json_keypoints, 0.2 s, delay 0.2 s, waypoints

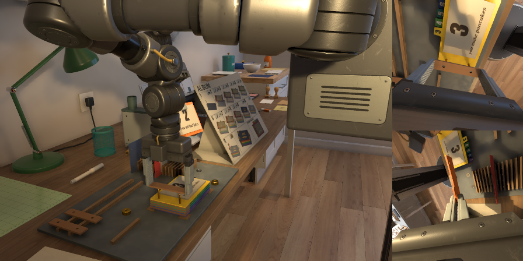R 497 -59 223, -45 10 -89, 89 -2 -45, 5. L 409 148 82, 0 0 -100, -100 -7 0, 99. Base. Camera 9 701 422, 48 -83 -29, -87 -49 -2
{"right": {"points": [550.6, -70.8, 329.5, 485.7, -58.7, 228.5, 507.7, -59.2, 217.3]}, "left": {"points": [409.4, 147.4, 201.8, 349.9, 143.6, 81.9, 468.4, 151.5, 81.6]}, "base": [0.0, 0.0, 0.000]}

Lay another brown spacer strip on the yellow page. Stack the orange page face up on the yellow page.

{"right": {"points": [540.0, -71.8, 323.6, 469.9, -57.9, 226.6, 487.0, -58.4, 216.3]}, "left": {"points": [409.4, 147.6, 201.4, 355.3, 144.2, 81.5, 463.1, 150.7, 81.3]}, "base": [-0.1, 0.0, 0.000]}
